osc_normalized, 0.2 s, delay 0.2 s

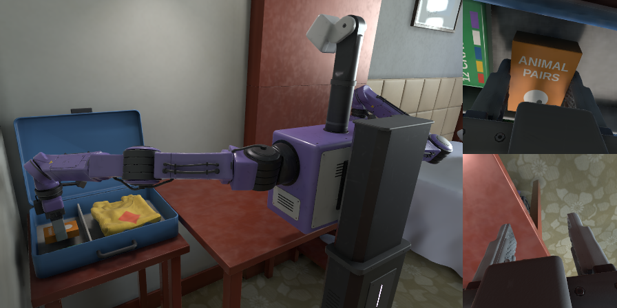R 300 -450 233, 0 0 -100, -17 -99 0, 60. L 445 708 53, 0 -7 -100, 100 5 -1, 59. Base. Camera -493 684 587, 80 -50 -32, -52 -85 4

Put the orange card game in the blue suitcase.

[0.000, 0.000, 0.000, 0.000, 0.000, 0.000, -0.28, 0.004, 0.001, -0.037, 0.000, 0.000, 0.000, -0.15, 0.000, 0.000, 0.000]
